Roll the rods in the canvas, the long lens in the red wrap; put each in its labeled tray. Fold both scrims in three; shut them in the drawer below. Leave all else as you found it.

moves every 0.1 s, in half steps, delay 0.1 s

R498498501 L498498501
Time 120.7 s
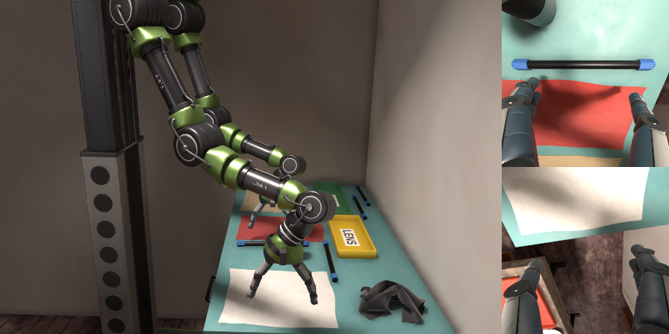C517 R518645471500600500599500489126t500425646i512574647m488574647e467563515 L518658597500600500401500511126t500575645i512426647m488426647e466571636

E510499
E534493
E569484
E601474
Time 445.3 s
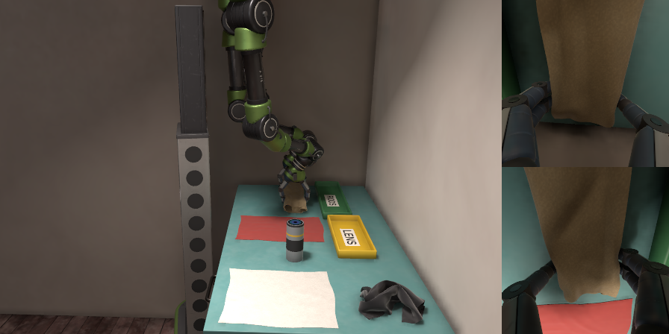C517 R547666681501600500600499494071t500456645i512543646m488545646e509574624 L550666729501600500400501506073t500546645i512456646m488455647e487575725

R498490499 L498492499
hold
hold
hold
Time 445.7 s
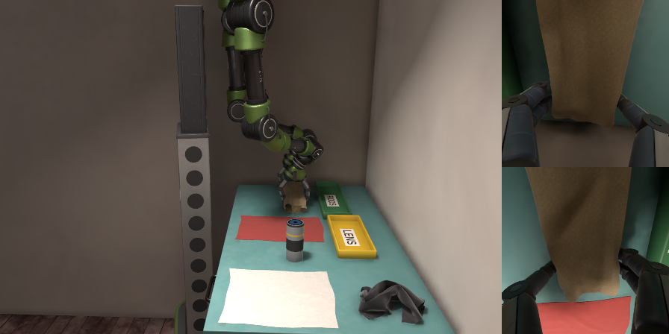C517 R547664681502600500600498494071t500456645i512543646m488545647e508574624 L550665729501600500400501506073t500546645i512456646m488455647e487575725

hold
hold
hold
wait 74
R501494498499500497500 L501492498499500496500
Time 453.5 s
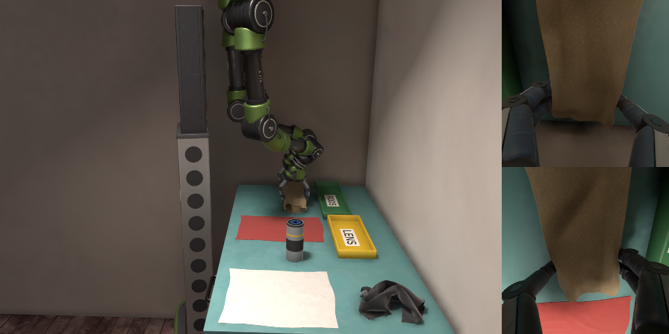C517 R547664681502600500600498494071t500456645i512543646m488545647e508574624 L550665729501600500400501506073t500546645i512456646m488455647e487575725

R503486499500500494500 L503486497500500494500
R508476496500500489500 L508476496500500487500
R512470496499500485500 L510470495499500485500
R517468495498500482500 L515466495498500482500
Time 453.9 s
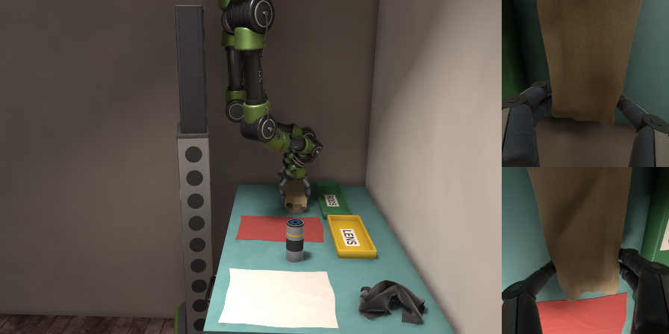C517 R549662681507600500600493494071t500456645i512543646m488544647e506575622 L551662729507600500400507506073t500546645i512456646m488455647e484575725

R519470494497500484500 L519466494498500482500
R524470493498500487500 L524470493499500485500
R528472493499500491500 L528472493
R533476490500500494500 L533476490501500492500
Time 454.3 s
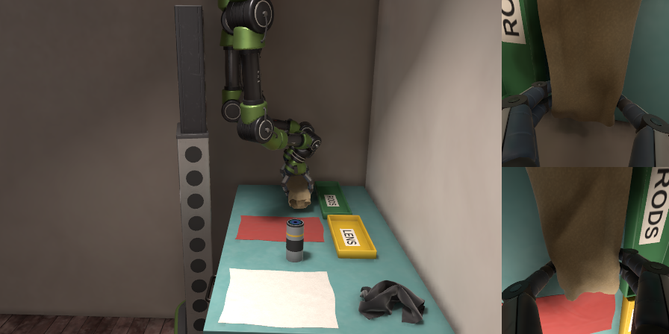C517 R553657680515599499599485494071t500456645i512543646m488544647e504575620 L555657728515599499401515506073t500546645i512457646m488456647e481575725

R535480491500500494500 L535478491500500494500
R536482489 L536482489500500494500
R534486489499500496500 L534484489
R536490489 L534488489
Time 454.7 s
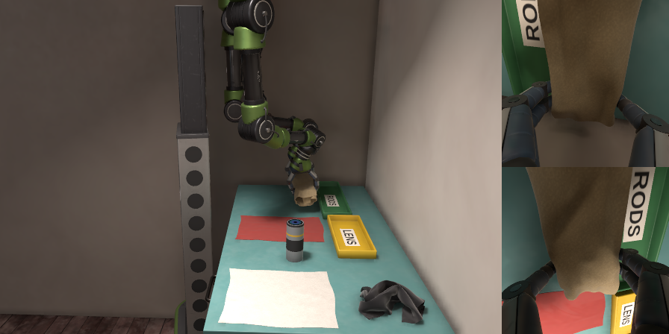C517 R559654678518598499598482494071t500456645i512543646m488544647e505575621 L561654726518598499402518506073t500546645i512457646m488456647e485575725

R535494491500500500500 L536492489
R537494490499500502500 L537494492499500502500
R537494490501500504500 L539496491
R537496490501500504500 L539496491501502504500
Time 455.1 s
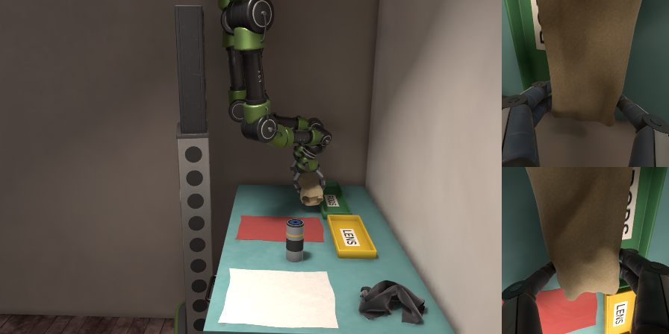C517 R566653677517599499598483494071t500456645i512543646m488544647e509574623 L568653725517598499402518506073t500546645i512457646m488456647e491575725

R537496490501500504500 L539496491501502504500
R537496490499500504500 L537496490501500504500
R539496491499500504500 L537496490501500504500
R539496491501500504500 L537496490
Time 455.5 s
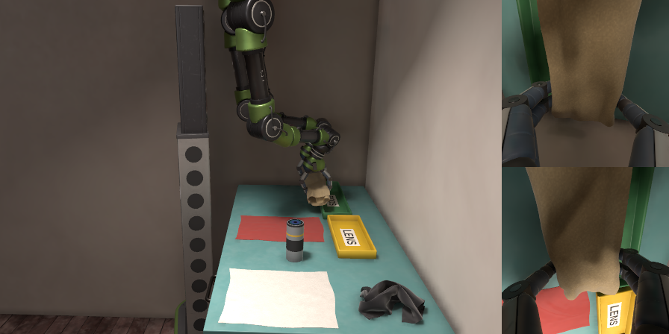C517 R572653675514599499599486494071t500456645i512542646m488544647e514573626 L574653723515599499401515506073t500546645i512457646m488456647e500574725

R539498492501500504500 L539496491501500504500
R539498492500500506500 L539498492500500506500
R538500494499500508500 L539500492501500509500
R538502494500500511500 L538502494501500509500
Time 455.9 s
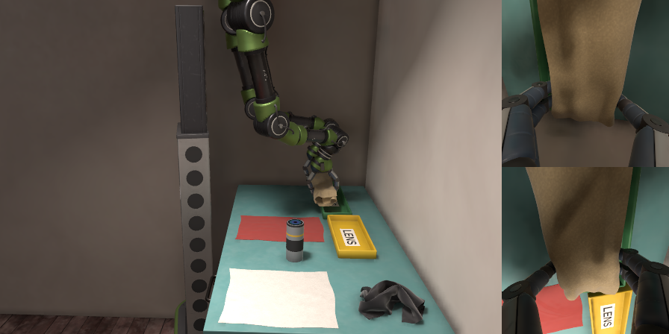C517 R579653674511599499599489494071t500456645i512542646m488544647e520572629 L581653722511599499401511506073t500546645i512457646m488456647e509572724

R536506494500500511500 L538506494500500511500
R538510494500500511500 L538510494500500511500
R536512494500500511500 L536512494500500511500
R529510495501500509500 L529510495501500509500
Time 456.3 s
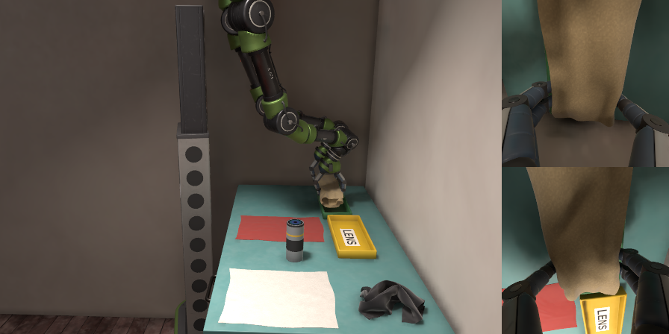C517 R586655673504600499600496494071t500456645i512543646m488544647e530569633 L588655721504600500400504506073t500546645i512457646m488456647e522567723

R520506497502500507500 L520506497500500506500
hold
R503498499 L503498499
hold
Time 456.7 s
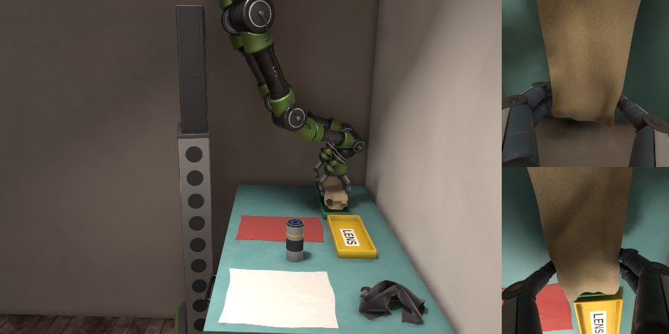C517 R588656673501600500600499494071t500456645i512543646m488544647e535566634 L591656721501600500400501506073t500546645i512457646m488456647e528565723

hold
hold
hold
hold
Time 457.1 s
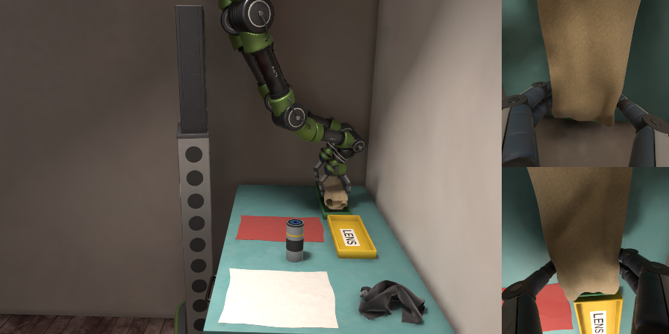C517 R588656673501600500600499494071t500456645i512543646m488544647e535566634 L591656721501600500400501506073t500546645i512457646m488456647e528564723

R498498499
hold
hold
hold
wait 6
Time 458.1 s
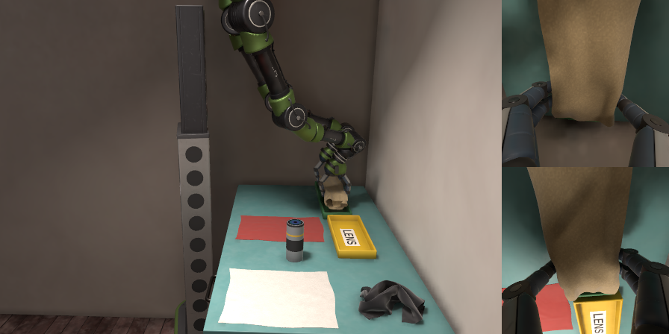C517 R588656673501600500600499494071t500456645i512543646m488544647e535566634 L591656721501600500400501506073t500546645i512457646m488456647e528564723

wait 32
R498498499
R498500499 L498500499
R497502501 L498502499
R499506502 L499506502
R499508504 L499508502
R499510504 L499510502
